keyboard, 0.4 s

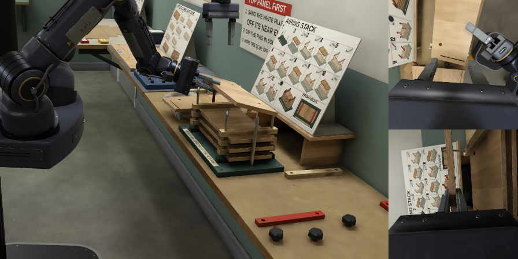R 98 399 1428, 96 23 -12, -24 97 -9, 12. L 106 277 1528, 7 99 -14, -91 0 -41, 66. Base. Camera 606, 3 36 93, 100 -8 0

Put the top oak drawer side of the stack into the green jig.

R> d2 f33 w1 l1 x12
